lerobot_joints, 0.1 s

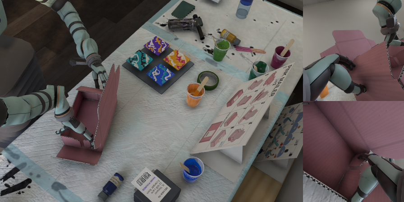R joints 96 43 -117 109 75 -77 125, 448 -162 48, -22 -23 -95, 97 -11 -20, 81, tips -4 -23 94, 21 109 90, 2 112 90. L joints 22 39 -43 103 0 -2 59, 479 55 86, 37 -67 -64, -66 30 -69, 54, tips 12 -6 104, 18 -73 105, 4 -72 105. Torso joints 247. Base. Camera 818 -623 1089, -11 56 -82, 96 26 5
{"right_j1.pos": 96.0, "right_j2.pos": 43.1, "right_j3.pos": -116.6, "right_j4.pos": 109.3, "right_j5.pos": 75.1, "right_j6.pos": -77.1, "right_j7.pos": 125.1, "right_grip.pos": 100, "right_thumb_x.pos": -3.6, "right_thumb_y.pos": -23.0, "right_thumb_z.pos": 93.9, "right_index_x.pos": 20.9, "right_index_y.pos": 109.4, "right_index_z.pos": 89.6, "right_middle_x.pos": 1.6, "right_middle_y.pos": 112.1, "right_middle_z.pos": 90.1, "left_j1.pos": 21.7, "left_j2.pos": 39.0, "left_j3.pos": -42.5, "left_j4.pos": 103.0, "left_j5.pos": -0.4, "left_j6.pos": -2.2, "left_j7.pos": 59.1, "left_grip.pos": 67, "left_thumb_x.pos": 12.4, "left_thumb_y.pos": -5.9, "left_thumb_z.pos": 104.5, "left_index_x.pos": 18.1, "left_index_y.pos": -73.3, "left_index_z.pos": 105.1, "left_middle_x.pos": 3.6, "left_middle_y.pos": -72.4, "left_middle_z.pos": 105.0, "t1.pos": 246.6, "forward.pos": 0.0, "left.pos": 0.0, "turn_left.pos": 0.0}

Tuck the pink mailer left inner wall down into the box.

{"right_j1.pos": 95.4, "right_j2.pos": 42.7, "right_j3.pos": -116.7, "right_j4.pos": 108.6, "right_j5.pos": 75.1, "right_j6.pos": -76.8, "right_j7.pos": 124.7, "right_grip.pos": 100, "right_thumb_x.pos": 0.5, "right_thumb_y.pos": -16.7, "right_thumb_z.pos": 98.4, "right_index_x.pos": 16.8, "right_index_y.pos": 110.4, "right_index_z.pos": 89.5, "right_middle_x.pos": 6.7, "right_middle_y.pos": 110.4, "right_middle_z.pos": 91.4, "left_j1.pos": 27.1, "left_j2.pos": 42.8, "left_j3.pos": -47.9, "left_j4.pos": 100.9, "left_j5.pos": -2.2, "left_j6.pos": 3.8, "left_j7.pos": 57.1, "left_grip.pos": 67, "left_thumb_x.pos": 12.4, "left_thumb_y.pos": -6.0, "left_thumb_z.pos": 104.4, "left_index_x.pos": 17.7, "left_index_y.pos": -72.8, "left_index_z.pos": 105.2, "left_middle_x.pos": 3.6, "left_middle_y.pos": -72.4, "left_middle_z.pos": 105.0, "t1.pos": 246.2, "forward.pos": 0.0, "left.pos": 0.0, "turn_left.pos": 0.0}
